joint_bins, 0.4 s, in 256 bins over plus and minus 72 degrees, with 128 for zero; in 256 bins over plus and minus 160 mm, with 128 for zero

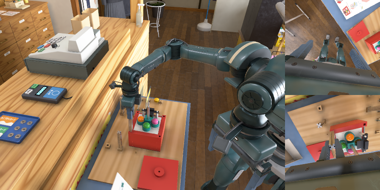R joints 72 68 -74 95 -98 89 -115, 459 -392 217, 1 -1 -100, -62 -78 0, 15. L joints 112 30 -82 99 -68 105 -106, 406 94 448, 0 0 -100, 0 -100 0, 110. Torso joints 492. Base. Camera 717 275 876, -34 -72 -61, -91 42 1

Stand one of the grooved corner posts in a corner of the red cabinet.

126 128 127 128 127 126 128 1 128 128 128 128 128 128 128 255 128 128 128 128
